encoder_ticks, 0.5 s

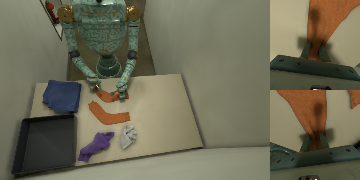R joints 26 7 -35 84 60 -122 33, 425 -111 14, 0 -1 -100, 69 -72 0, 29. L joints 43 2 -35 54 56 -105 -24, 523 112 14, 1 -1 -100, -99 -11 -1, 31. Torso joints 409. Base. Camera 995 66 1186, -40 14 -90, 13 99 10
2342,2132,1645,3008,2735,656,2422,29,2542,2065,1646,2661,2684,854,1779,31,409,0,0,2048

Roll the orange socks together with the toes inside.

2343,2131,1644,3001,2734,661,2418,12,2543,2064,1645,2654,2681,858,1779,11,409,0,0,2048
